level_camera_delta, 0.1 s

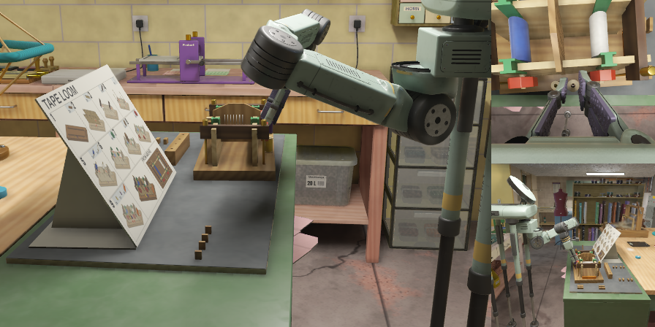R 60 326 1466, -41 91 5, 10 0 99, 18. Base. Camera 1306, 0 29 96, 100 0 0

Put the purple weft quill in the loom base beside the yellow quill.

R499503501500500500493
